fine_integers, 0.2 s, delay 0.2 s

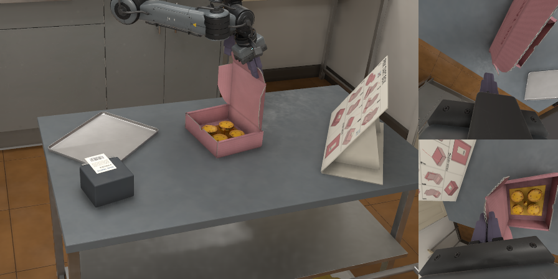R 420 -38 253, 22 35 -91, -47 -78 -41, 7. L 268 62 256, 0 0 -100, -27 -96 0, 0. Base. Camera 1052 -1632 1006, -38 77 -51, 88 47 6
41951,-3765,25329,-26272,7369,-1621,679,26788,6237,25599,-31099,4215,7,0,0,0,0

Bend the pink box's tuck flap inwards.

41643,-4437,24420,-23266,6549,-2498,417,26800,6237,25591,-31091,4212,3,118,7,4,0
